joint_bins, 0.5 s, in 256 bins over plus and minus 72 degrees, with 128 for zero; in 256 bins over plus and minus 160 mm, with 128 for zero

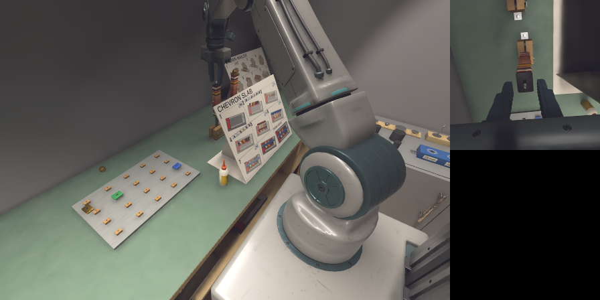R joints 23 44 -16 67 11 69 -128, 597 -334 275, 1 -1 -100, -100 1 -1, 31. Torso joints 586. Base. Camera 82 300 562, 46 -63 -62, -80 -60 1

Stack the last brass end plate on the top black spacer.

112 119 126 144 128 121 155 73 128 128 128 128
